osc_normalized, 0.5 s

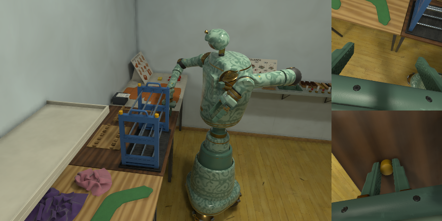R 339 -302 15, -1 -1 -100, 91 -40 0, 21. L 243 527 442, 63 0 -78, -18 -97 -15, 110. Base. Camera 610 1546 1004, -12 -88 -46, -99 12 2

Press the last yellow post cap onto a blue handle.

[0.012, 0.068, 0.342, 0.001, -0.004, -0.021, 1.00, 0.000, 0.000, 0.000, 0.000, 0.000, 0.000, -1.00, 0.000, 0.000, 0.000]
